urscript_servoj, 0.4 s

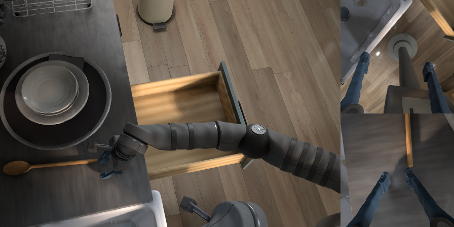R joints 77 -11 -72 41 -134 81 -31, 684 178 922, 23 35 -91, 83 -55 0, 34. L joints 104 39 -61 128 -113 144 -138, 308 144 1190, 0 0 -100, 0 -100 0, 124. Camera 379 309 2071, 23 -34 -91, -72 -69 7
servoj([1.3362, -0.1887, -1.2552, 0.7167, -2.3348, 1.4095, -0.5426]) # right
rq_move(185) # right
servoj([1.8163, 0.6758, -1.0633, 2.2394, -1.9717, 2.5144, -2.4098]) # left
rq_move(0) # left

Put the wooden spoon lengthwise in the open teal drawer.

servoj([1.3149, -0.1540, -1.2201, 0.7753, -2.3515, 1.3314, -0.4795]) # right
